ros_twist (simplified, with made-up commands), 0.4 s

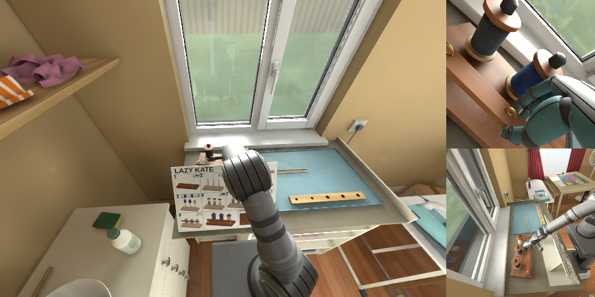R 550 99 83, -8 3 -100, 98 -16 -8, 18, tips 13 23 105, 18 54 105, 3 54 105. Base. Camera 22 154 716, 72 -5 -69, -6 -100 0

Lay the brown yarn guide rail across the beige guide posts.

twist: {linear: {x: 0.000, y: 0.000, z: 0.000}, angular: {x: 0.00, y: 0.00, z: 0.00}}
gripper: {position: 0.021}
thumb: {thumb_x: -0.007, thumb_y: -0.062, thumb_z: 0.022}
index: {index_x: 0.002, index_y: 0.036, index_z: 0.011}
middle: {middle_x: -0.001, middle_y: 0.027, middle_z: 0.010}
cmd_vel: {linear: {x: 0.000, y: 0.000}, angular: {z: 0.000}}
